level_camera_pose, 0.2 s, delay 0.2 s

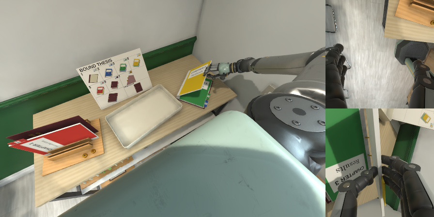R 297 588 638, -74 58 33, -53 -81 23, 1, tips 0 -11 145, 23 8 146, 0 8 147, -23 8 147. L -669 419 -87, 0 100 0, 85 0 52, 126, tips 0 76 145, 23 -74 147, 0 -74 147, -23 -74 147. Base. Head -32 58. Camera 1551, 0 85 52, 100 0 0
R574647410426558533447419523001t500500500i500500500m500500500r500500500 L333605228500600500585500552126t500500500i500500500m500500500r500500500 B500500500 E500500

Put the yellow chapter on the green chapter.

R578651408432566530439425526000t500521490i500483491m500483491r500485492 E501500
